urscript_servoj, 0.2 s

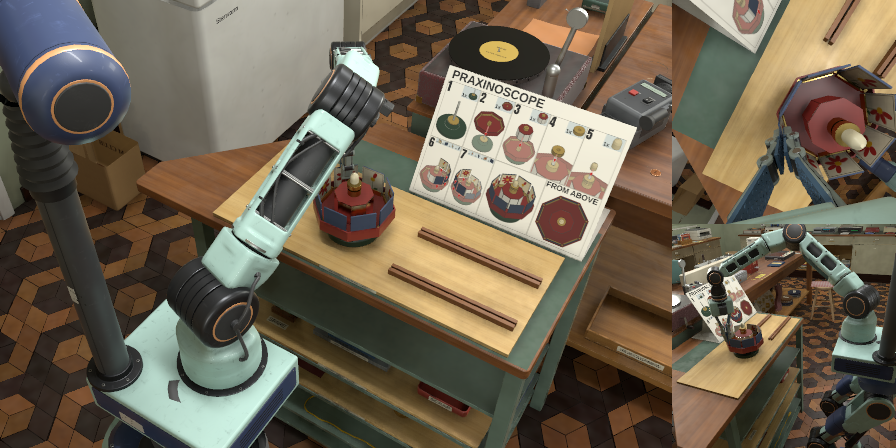R joints 18 48 45 83 -36 64 -101, 591 102 914, 0 0 -100, -71 -71 0, 2. Torso joints 327. Base. Camera -506 -549 1996, 61 38 -70, 53 -85 0
servoj([0.3066, 0.8441, 0.7874, 1.4435, -0.6310, 1.1172, -1.7636])
rq_move(251)
set_torso([0.327])
set_base([0.000, 0.000, 0.0000])

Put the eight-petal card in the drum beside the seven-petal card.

rq_move(234)
